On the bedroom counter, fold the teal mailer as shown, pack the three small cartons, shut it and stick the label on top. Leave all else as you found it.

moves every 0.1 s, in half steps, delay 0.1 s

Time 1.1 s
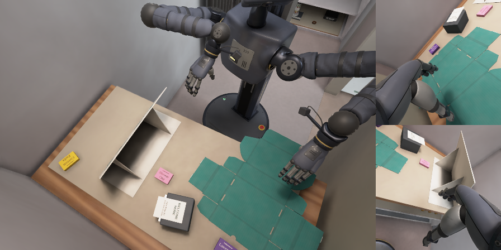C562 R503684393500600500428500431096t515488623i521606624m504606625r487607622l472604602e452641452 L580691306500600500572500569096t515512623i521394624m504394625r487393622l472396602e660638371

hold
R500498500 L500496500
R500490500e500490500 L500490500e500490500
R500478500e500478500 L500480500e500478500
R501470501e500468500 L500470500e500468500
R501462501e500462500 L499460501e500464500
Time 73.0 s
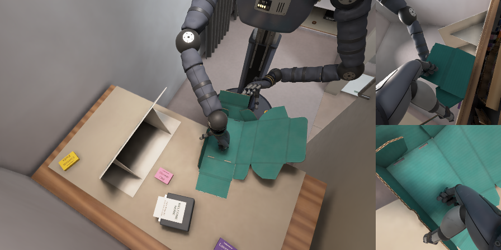C562 R512727347448585501585552497084t516493623i521590626m504593625r487591622l472593608e489641409 L559722392463527411571570492096t515513623i521395624m504393625r487393622l472396602e658683404

L494506454471512508500
L493506455472514509500
L491506456473514508500r500501500
L486504459476512505500r501501500
L479498470483510498500m500502500
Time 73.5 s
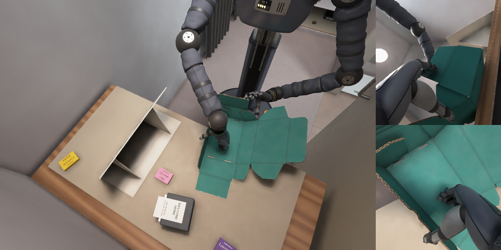C562 R512727347448585501585552497084t516493623i521590626m504593625r487591622l472593608e489641409 L557721381450498413562569463096t515513623i521395624m504392625r486393622l472396602e651683396

L474492481491504492500m500502501
L471486493495500487500
L467484500499498486500
L466486501502496489500
L466490501503496494500t500498501
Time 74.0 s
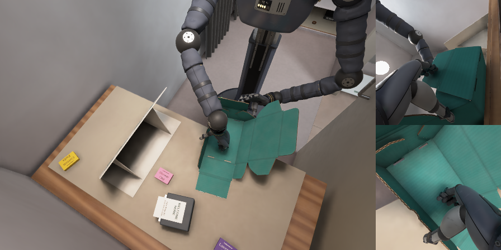C562 R512727347448585501585552497084t516493623i521590626m504593625r487591622l472593608e489641409 L550718379448496415566561457096t515514622i521395624m504394626r487393622l472396602e651681394

L472494501504496498500t500497501
L476498499504496498500t500496502
L481500496503496500500t501495502m501499500
L487500496504496501500
Lt501495502
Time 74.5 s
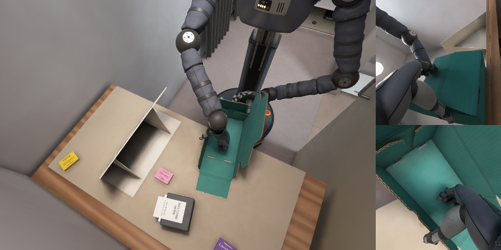C562 R511727347448585501585552497084t515493623i521590626m504593625r487591622l472593608e489641409 L545716380452499412569561461096t514514622i521395624m504394626r487393622l472396602e648683396

Lt501495502
hold
Lt502496501
Lm500500499
R492524503
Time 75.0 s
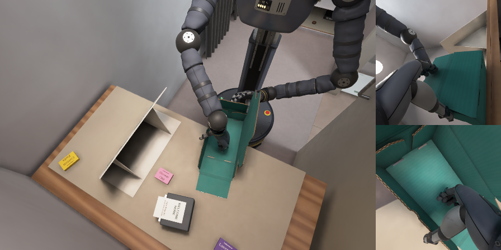C562 R511727347448585501585552498084t515493623i521590626m504593625r487591622l472593608e489641409 L545716380452500412569561462096t515512623i521395624m505394626r487393622l472396602e648683396

R493524504502500507500 L494502495500500500500
R494522503502500510500 L493502496m499500500
R494520503502500513500 L493502496
R494518503501500514500 L493504496500498500500
R494518503501500514500
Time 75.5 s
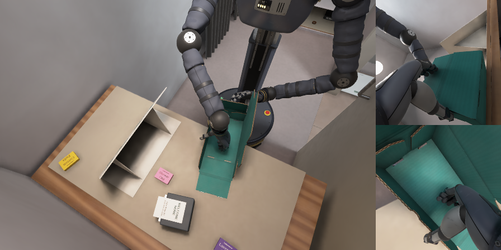C562 R512727347444583501583556498082t515494624i521589626m504592625r487591622l472593608e490640408 L544716380452499412569561462096t515512623i521395624m504393625r487393622l472396602e647684396

R493518504502500513500 Lm500501501
R493518504
hold
Lt502498501
hold
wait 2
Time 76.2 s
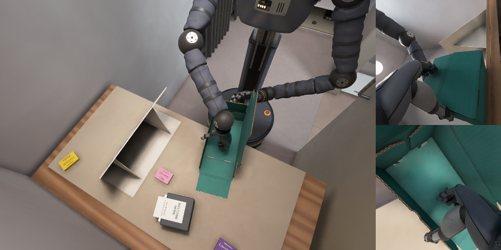C562 R512727347441580501580559498080t514495624i521588626m504592625r487591622l472593608e492640407 L544716380453499412570561462096t515512623i521395624m504393625r487393622l472396602e647684396

Lt503497500m501501500
hold
Lt503497500
Lt502496501
L497502497
Lt502498500
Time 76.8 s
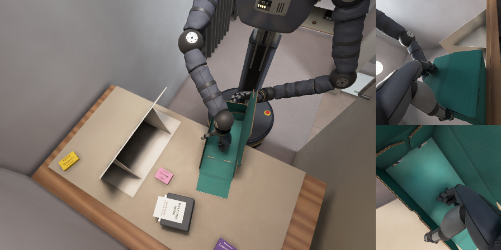C562 R512727347441580501580559498080t514495624i521588626m504592625r487591622l472593608e492640407 L544716380453499412570561462096t516510622i521395624m504393625r487393622l472396602e647684396

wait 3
L494500495504496498500
L490500493508490497500t501498501m499502501
L487500493511482494500
L485500489512478492500
L483502486512478487500e488512516
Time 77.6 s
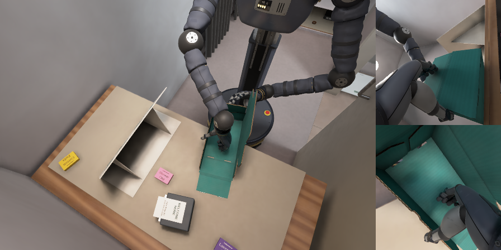C562 R512727347440580501580560498080t514495624i521588626m504592625r487591622l472593608e492640407 L543717379462506408575560473096t515510623i521395624m504395626r487393622l472396602e646686400

L483506486511480480500i500500501m500500499
L485510486505486474500
L488514492500494470500m501499499
L491516497497502468500
L493518502496510469500t500499500i503500500
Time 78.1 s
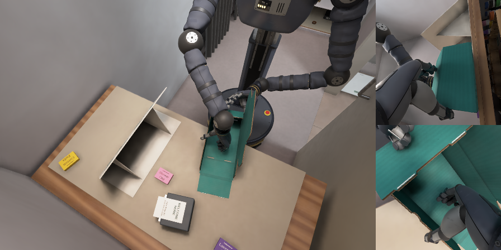C562 R512727347440580501580560498079t514495624i520587626m504591625r487591622l472593608e491640407 L540718377476516404588544485096t516509623i518394624m504394625r487393622l472396602e646687402

L494520503496514472500
L497518506499514475500i505501500
L499516504499512480500t500498500i505500500
L497514503501508484500
L499514499500504489500t499499500i506502501
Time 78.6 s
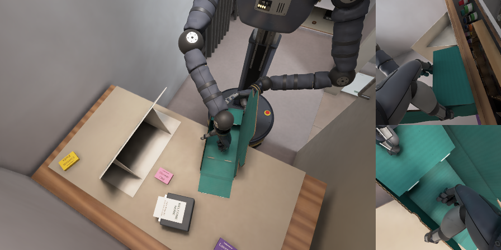C562 R512727347440580501580560498079t514495624i520587626m504591625r487591622l472593608e492640407 L539720378469519407593526475096t516509623i516394623m504394625r487393622l472396602e649685399

Li507504502
Li508506502
Li509507503
Li509508503
Lt499499500i509510503
Li510510503
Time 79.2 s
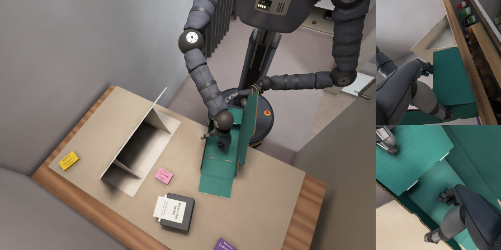C562 R512727347440580501580560498079t514495624i520587626m504591625r487591622l472593608e491640407 L539720379468519407593526474096t516509623i517396624m504394625r487393622l472396602e649685399

Li510511503
Li510512503
L501518496500500492500t498498500i510512503
Li510512503
Li511511503
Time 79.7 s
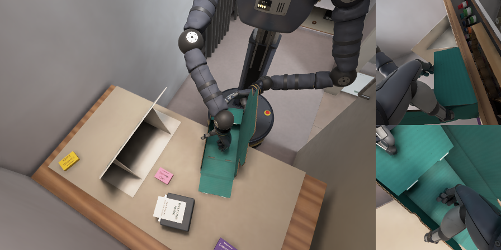C562 R512727347440580500580560498079t514495624i520587626m504591624r487591622l472593608e491640407 L539720379468519407593526473096t516510622i519399625m504394625r487393622l472396602e649685399

Lt497497501
hold
hold
hold
hold
hold
L501520493i510511502
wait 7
Li509510502
hold
hold
hold
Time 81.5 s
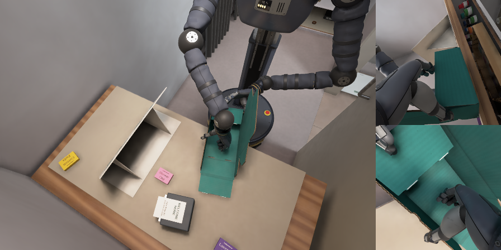C562 R512727347440580500580560497079t515495624i520587626m504591624r487591622l472593608e491640407 L539719379468519407593527474096t515510622i521399625m504394625r487393622l472396602e649685399

hold
hold
hold
hold
hold
hold
Lt499497500
hold
hold
Lt499497501
Li508510502
Lt499497501
hold
hold
hold
hold
Lt499496501
hold
hold
hold
hold
hold
Lt499497500
hold
Lt499497501
Lt500496501
hold
Lt500496501
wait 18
Li507510502
hold
hold
hold
hold
hold
hold
hold
hold
hold
hold
hold
R490522502504500498500 L498520493501496493500
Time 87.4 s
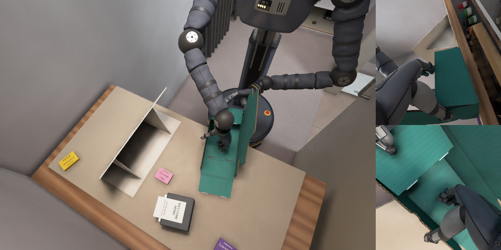C562 R512727347440580500580560497079t515495624i520587626m504591624r487591622l472593608e491640407 L539719379468519407593526474096t515511623i521399625m504394625r487393622l472396602e649685399

R487526502504500493500 L496518493503490497500
R486528503502502489500 L494516492504486501500t500497501i508510503
R486530503501502484500 L490516490507482504500t502497501
R486530503502500486500 L491514489508482500500i507510502
R486530503502500489500 L492514488511484494500t505497501i505508501
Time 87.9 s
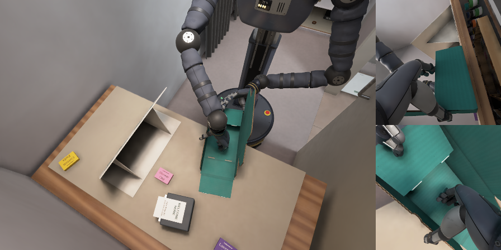C562 R511728347451587500587549497081t514493623i520586626m504591625r487591622l472593608e488642410 L538719378478522405593533486096t512511622i524402627m504394625r487393622l472396602e645688403

L494516486514486488500i504506501
L494518489515492487500t505497501
R492528503 L495518490516500482500t505498501
L497520492516504480500i503504501
L497522492516506480500t504498501
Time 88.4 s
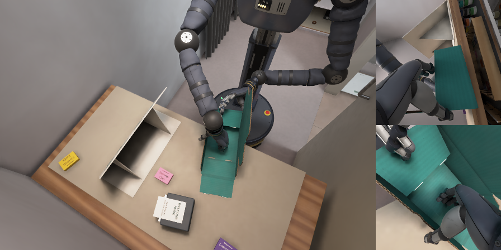C562 R511728347454589500588546497080t514493623i520586626m504591625r487591622l472593608e487643410 L537720377484536408596527493096t516511623i522403626m504394625r487393622l472396602e645688404

L498522493516508482500i504504501e506490479
L500522494514508485500i506503501
L498522496509506487500
Lt499496501
L498522496503502491500t498496500
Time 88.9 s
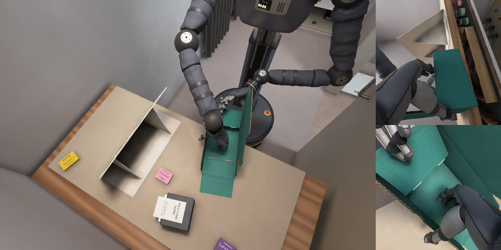C562 R511728347454589501589546497080t514493623i520586626m504591625r487591622l472593608e487643410 L537720377481546413597522491096t519512623i518402626m504394625r487393622l472396602e646686401

Lt497496500i509502500
hold
Lt497497500i510501500
L499520499t497497501i510503501
Lt497497501i510504502
Lt497497501i510505502
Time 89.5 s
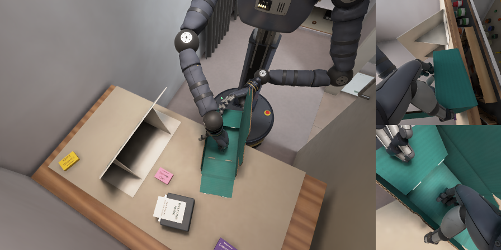C562 R511728347454589501589546497080t514493623i520586626m504591625r487591622l472593608e487643410 L537720377481547414597522491096t516510622i519403626m504394625r487393622l472396602e647686400

Li510503501
hold
Li510502500
Li511502500
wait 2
Lt498497500i510504501
hold
Lt498498500i510505501
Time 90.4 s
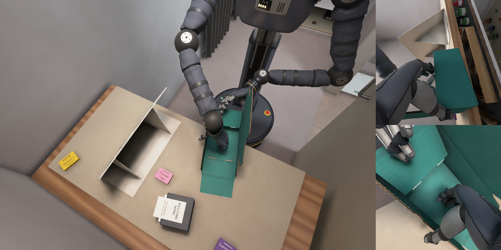C562 R511728347454589501589546497080t514493623i520586626m504591625r487591622l472593608e487643410 L537720377481546414597523491096t515509622i521403626m504394625r487393622l472396602e647686401

hold
hold
Li510504501
Lt499498500
Li509504501
Li509505501
hold
hold
hold
Lt500499500
hold
Lt500498501
Li509505501
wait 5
L500524503503496491500
L499524507503490494500i508505501
L500522511504482496500
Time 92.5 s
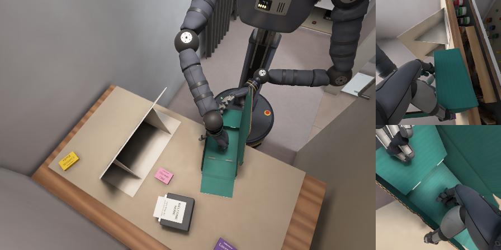C562 R511728347454589501589546497080t514493623i521586626m504591624r487591622l472593608e487643410 L537720378484547413597524495096t514510623i521403626m504394625r487393622l472396602e646687402

L501520514506476497500
L499520516507476496500
R489528503502500504500 L498518514505482494500t501492503i503508502m500505500r500504500l501520507
L498518511504488496500t501493502i500512500m500513500r500512500l501529507
L497518509506492497500t501495502i500511500r500512500l501526505
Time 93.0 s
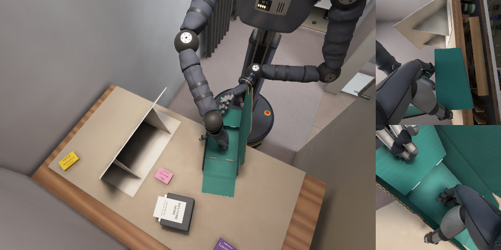C562 R511728347454589500589546498080t514494623i521586626m505591624r487591622l472593608e487643410 L537720380499551414595527515092t513508624i520402626m504400625r487398622l472413608e640692411

L495516506507496496500t502498501m500513501r500511500l500515501
L492512506507498498500i502513500m500513500r500512500
L492512506507498501500t503498501i503513501m500512500r500512500
L493512504507498501500t502498501i503513501m500512500r500512500
L495510506508498500500i503514500m500512500r500512500
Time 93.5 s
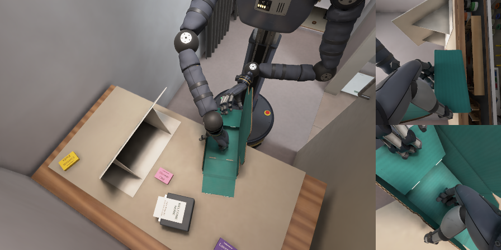C562 R511728347455589501589545498080t514494623i521586626m505591624r487591622l472593608e487643411 L536721381501555417594529521079t515508624i518408625m504419625r487418622l472428609e637693413

L495510506508498500500i503512500m500511500r500512500
L493508504509500503500t500501500i503512500m500505500r500505500
L495508506509500503500i503513501m500503500r500504500
L495508506510498501500
L495508506511498502500i503512500m500505500r500506500l500504500
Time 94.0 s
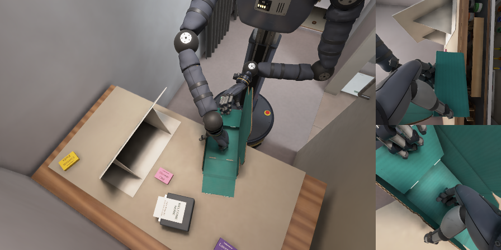C562 R511728347455589501589545498080t514494623i521586626m505591624r487591622l472593608e487643411 L535721382502561421591531526071t515508624i518414626m504430625r487429622l472428609e636693415

L495506506510498504500i503509500m500505500l500505500
L493506504510498504500i503509500m500505500r500506500l500505500e496500499
L492506506512498505500i503510500m500504500r500505500l500504500
L492506506512498505500t500495501i502499499m500500499r500495500l500494500
L492506506512498505500t500489502i502501499m500501499
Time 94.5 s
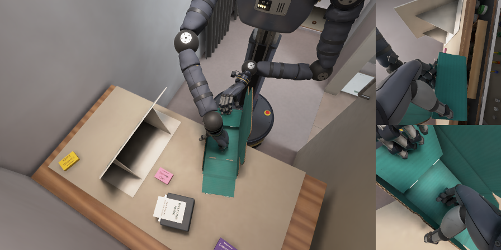C562 R511728347455589501589545498080t514494623i521586626m505591624r487591622l472593608e487643411 L533721382501568426588534533066t515507624i519417626m504436625r487435622l472433609e634693415

L492504506512498505500t500483503i502505500m500502499
L492504503512496505500t500485502i502507500m500503499
L492504503512496505500t500492500m500503499r500501500l500502500
L492506503512494508500t500495500i502505500l500502500
L492504503512494511500t500497500i502505500m500503500
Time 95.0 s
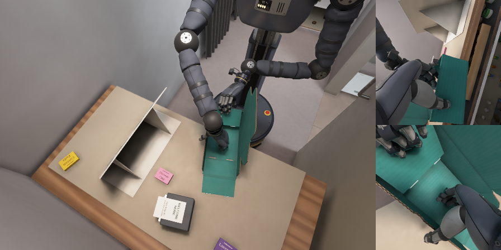C562 R511728347455589501589545498080t514494623i521586626m505591624r487591622l472593608e487643411 L532720383500574433584537541046t515489627i519420625m504437624r487430622l472428609e633694417

L490504502512492514500t500495499i501506499m500505499r500503500l500502500
L490504502513490515500i501506499l500502500
L493506502513488515500t500501499i501503499m501503499
L493504502513488515500t500510499i501498500m501501500
L492504500512488517500t500511500
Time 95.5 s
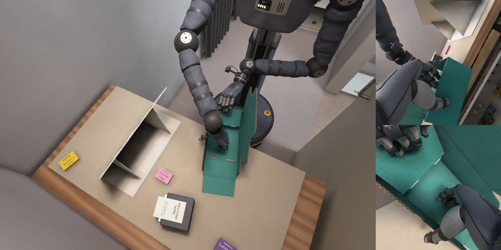C562 R511728347455589501589545498080t514494623i521586626m505591624r487591622l472593608e487643411 L530719383495581441573544553042t515488626i521424625m504438625r487433622l472430609e632695422

L492506500512486517500i500497501
L491506497511480518500e485504519
L491506497509476519500
L491506497509474519500
L493506496511472521500
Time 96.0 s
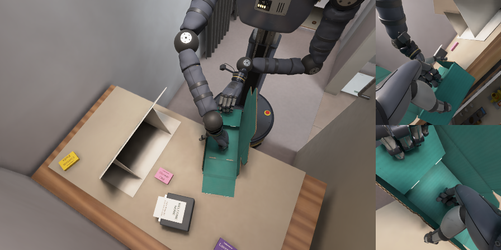C562 R511728347455589501589545498080t514494623i521586626m505591624r487591622l472593608e487643411 L529719384490584447552550569052t515496626i521421626m504437625r487433622l472430609e627696428

L493506496511472521500
L493506496511474518500
L494508495510474515500
L493508493513472512500e468498505
L494510492521478506500e470498486
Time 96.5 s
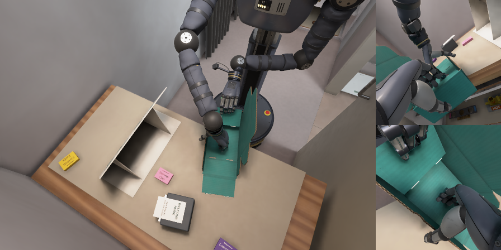C562 R511728347455589500589545498080t514494623i521586626m505592624r487591622l472593608e487643411 L527719384489587452524549584052t515496626i521421626m504437625r487433622l472430609e619696434

L495514487527484500500e475498474
L498518485531490496500e479496467
L498520485535496492500e483496462
L499522486535500492500e486496459
L500524489532500492500e489494457
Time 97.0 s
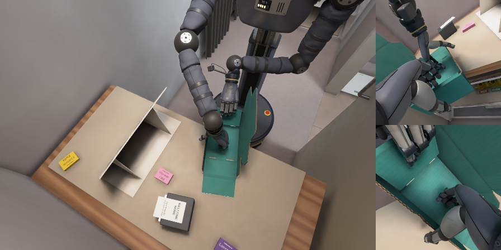C562 R511728347455589501589545498080t514494623i521586626m505591624r487591622l472593608e487643411 L527721382494597477518524595052t515496626i521421626m504436625r487433622l472430609e613695425

L500526489529500492500e490492458
L500526492528500493500e493492461
L501522493524500495500e495494468
L501516493517500497500t500499500i500501500m500503500r500501500l500501500e498496476
L500510494510500498500t500497500
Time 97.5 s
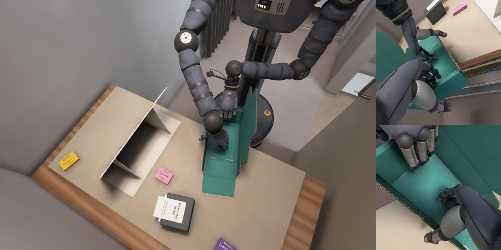C562 R511728347455589501589545498080t514494623i521586626m505591624r487591622l472593608e487643411 L527725382499600498519502598052t515496626i521421626m504438625r487433622l472430609e611693415

Lt500496500i500502500m500503500
Lt500495500i500503500m500503500l500501500
Lt500494499i500504499m500504499r500501500l500502500
Lt500493499i500504499m500505499r500502500l500503500
Lt500492499i500506499m500507499r500504500l500504500
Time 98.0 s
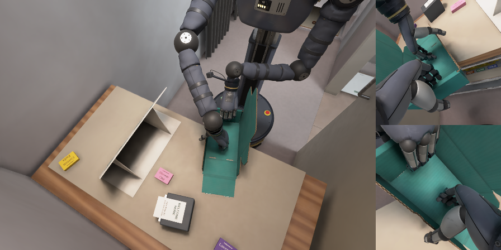C562 R511728347455589501589545498080t514494623i521586626m505592624r487591622l472593608e487643411 L527726382499600500519500598040t515488625i521426625m504439625r487434622l472433609e611693415

Lt501487498i500512499m500514499r500510500l500510500
Lt501486498i500512499m500515498r500511500l500510500
Lt501487498i500511499m501517497r500510500l500510500
Lt499503501i500498501m500505499r500501500l500502500
Lt499497501m500486500r500488499l500492500
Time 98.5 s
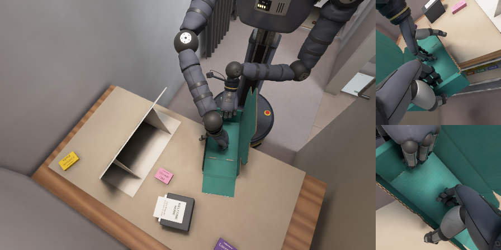C562 R511728347455589501589545498080t514494623i521586626m505591624r487591622l472593608e487643411 L527725381499600499519501598019t516476624i521439624m504444628r487445623l472445609e611693415

Lt499495500m501486498r500486498
L500510500501498499500t499495500m501487498r501489499l500493500
Lt500498500m501494496r500497500l500494500
L497504497i500501500m500501498r500501501
L497504497500498500500t500498500i500499500m500499500r500501500l500498500
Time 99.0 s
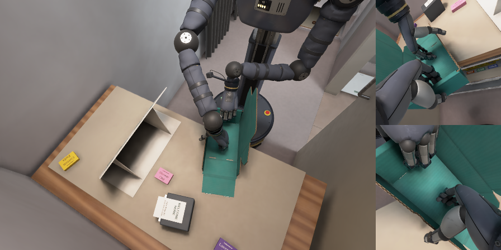C562 R511728347455589501589545498080t514494623i521586626m505591624r487591622l472593608e487643411 L527726382500600500518500598026t515472624i521433625m504429624r487432621l472433609e611693415

Lt501493499i500502500m500501501r500504500l500501500
L499504499501498499500t501487497i500505499m500502500
Lt501483495i500509498m500504499
Lt501487496i500507498
L497504494500498500500t501492498i500505499r500503499l500501500
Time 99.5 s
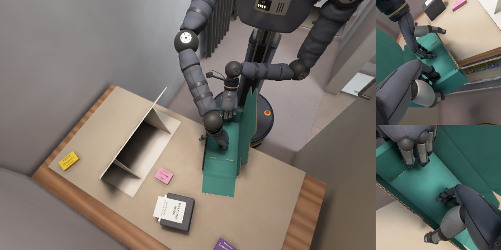C562 R511728347455589500589545498080t514494623i521586626m505592624r487591622l472593608e487643411 L527726383500600500517500599018t515467624i521434625m504433624r487435622l472434609e611693416

Lt500495499i500503500m500500501r500502499
Lt500497500i500502500m500499501
Lt500498500i500501500r500501500
Lt500499499m500499500
Lm500499500
L498504496t501499499i500500499m500499500
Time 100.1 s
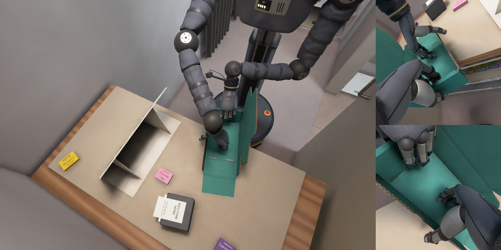C562 R511728347455589501589545498080t514494623i521586626m505592624r487591622l472593608e487643411 L527726382500600500516500599021t515469624i521434625m504432625r487435622l472434609e611693416

Li500501499
L497502497497500500500t501489497i500506498m500502499r501502499
L499502499490500502500t502477492i499512496m500505498r501504499
L499502499486500503500t504469487i499517495m500508498r501505498
L497500497485500502500
